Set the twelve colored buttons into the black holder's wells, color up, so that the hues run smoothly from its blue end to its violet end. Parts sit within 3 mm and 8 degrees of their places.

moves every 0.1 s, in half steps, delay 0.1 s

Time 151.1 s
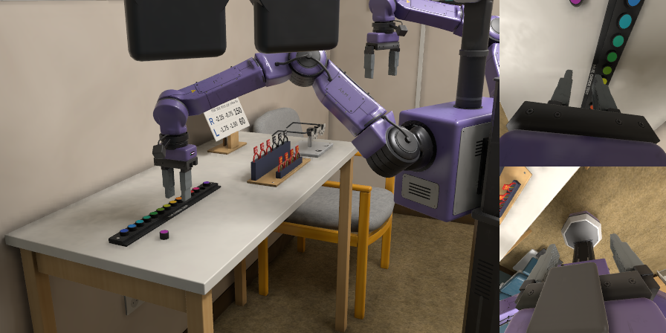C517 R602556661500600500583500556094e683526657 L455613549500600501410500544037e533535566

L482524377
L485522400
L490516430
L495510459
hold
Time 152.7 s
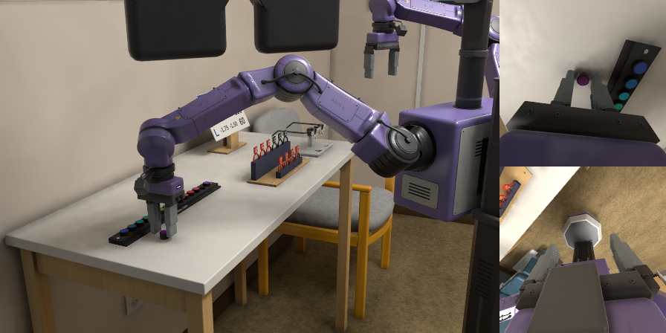C517 R602556661500600500583500556094e682526656 L450623524500600500410500544032e524541552

hold
hold
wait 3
L500482500
L502462504
L504438521
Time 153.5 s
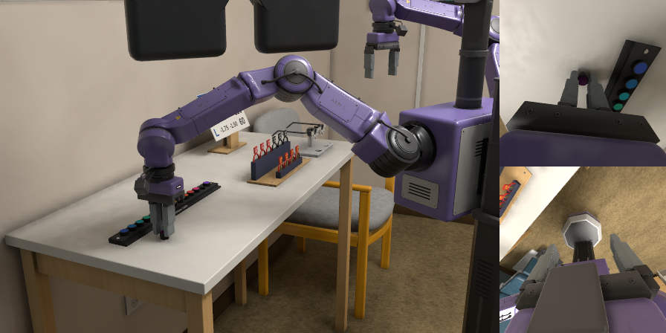C517 R602556661500600500583500556094e682526656 L450622524500600500410500544020e524540552

L509426541e527472525
L515436576
L522458607
L528480628
L529492638
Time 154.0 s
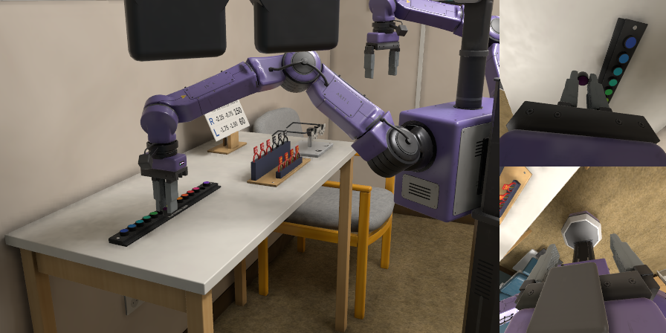C517 R602556661500600500583500556094e682526656 L452611533500600500410500544020e529536558

L531498638e540490571
L530500640e538496571
L531502638e536502569
L528504640
L529510638
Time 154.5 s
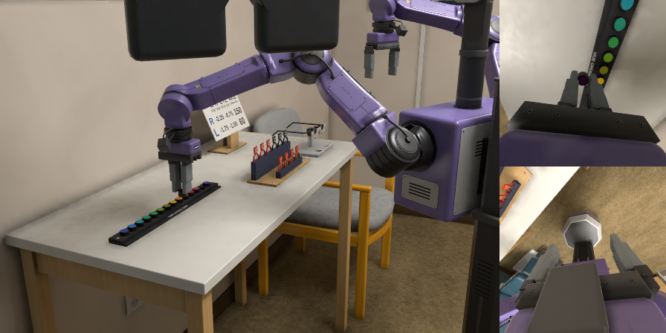C517 R602556661500600500583500556094e682526656 L457610561500600500410500544020e538533572

L529514638
L527520634
L526524626
L524524607e517522544
L519520585
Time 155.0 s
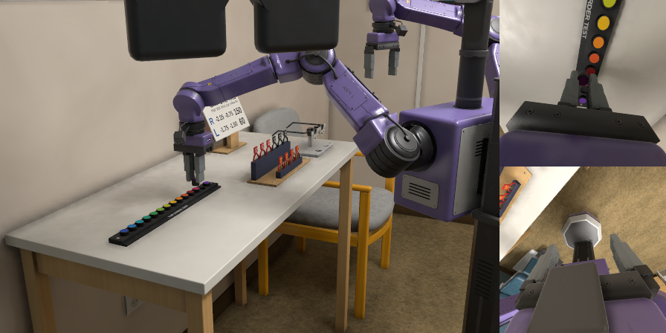C517 R602556661500600500583500556094e682526656 L463614590500600500410500544020e544537584

L512512554
hold
hold
hold
L500500500
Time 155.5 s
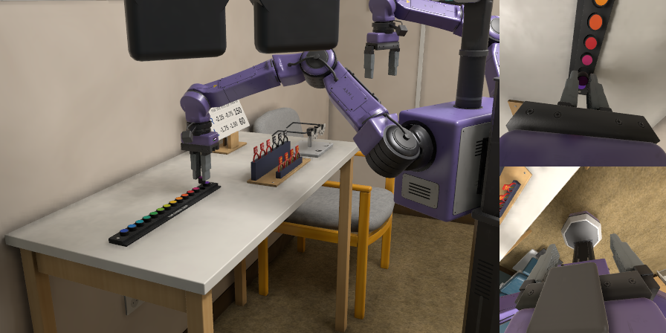C517 R602556661500600500583500556094e683526657 L465616599500600500410500544020e545538587

hold
L498506500
L496518500
L496528500
L496530500
L498526500
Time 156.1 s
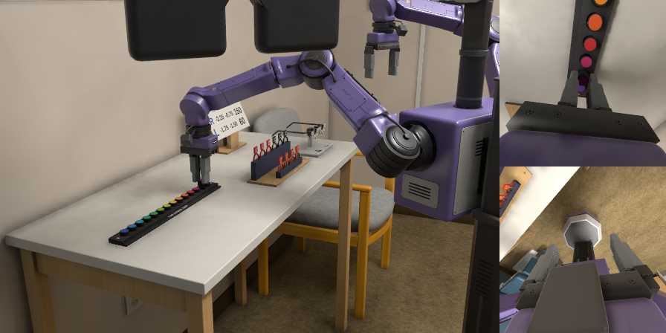C517 R602556661500600500583500556094e683526657 L465619599500600500410500544020e544539587

L500518500
hold
L500506500
hold
hold
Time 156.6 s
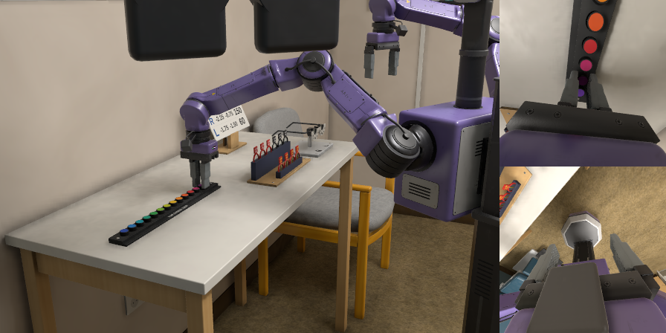C517 R602556661500600500583500556094e683526657 L464622599500600500410500544020e543541588

hold
L502500500500500500512
hold
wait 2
L500490500
L500474498
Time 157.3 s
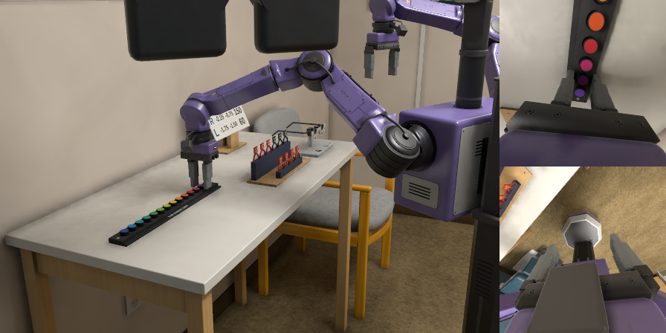C517 R602556661500600500583500556094e683526657 L465622599500600500410500544032e543541588

L504448496500500500524
L513422491e525468489
L530408487500500500540e542458487
L549406477500500500525e558450488
L557420474
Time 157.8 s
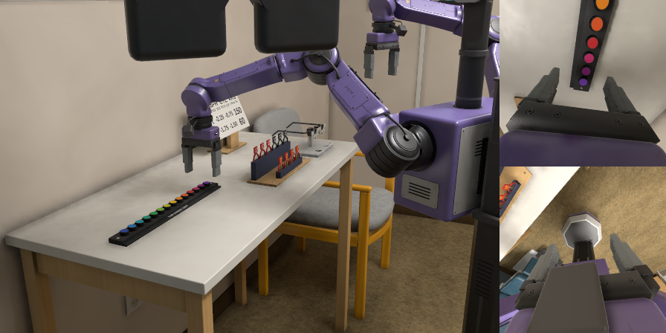C517 R602556661500600500583500556094e682526657 L467610598500600500410500544081e547536586

L555436474
L540458480
L524478487
hold
hold
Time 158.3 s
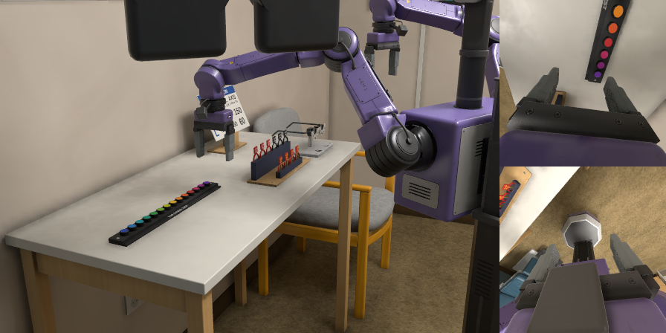C517 R602556661500600500583500556094e682526656 L476600593500600500410500544081e557528584

hold
hold
hold
hold
hold
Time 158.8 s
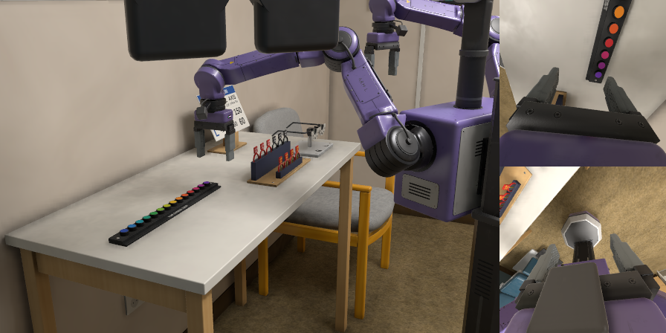C517 R602556661500600500583500556094e682526656 L476600593500600500410500544081e557528584

hold
hold
hold
hold
hold
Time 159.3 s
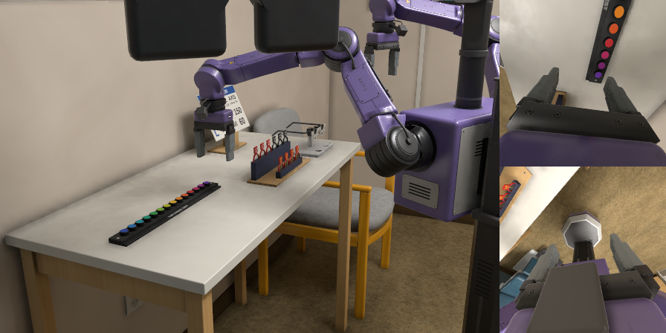C517 R602556661500600500583500556094e682526656 L476600593500600500410500544081e557528584

done
